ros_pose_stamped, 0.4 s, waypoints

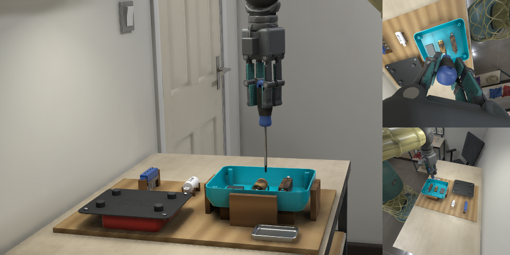R 581 50 1124, 0 0 -100, -81 58 0, 31. Base. Camera 394 1362 1339, 25 -95 -20, -97 -25 -4
pose: {position: {x: 0.5805, y: 0.0503, z: 1.1236}, orientation: {x: 0.457, y: -0.889, z: -0.002, w: 0.001}}
gripper: {position: 0.0308}
base: {forward: 0.0000, left: 0.0000, turn_left: 0.000}

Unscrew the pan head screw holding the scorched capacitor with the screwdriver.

pose: {position: {x: 0.5950, y: 0.0664, z: 1.1236}, orientation: {x: 0.008, y: -1.000, z: -0.002, w: 0.002}}
gripper: {position: 0.0000}
base: {forward: 0.0002, left: 0.0001, turn_left: 0.000}
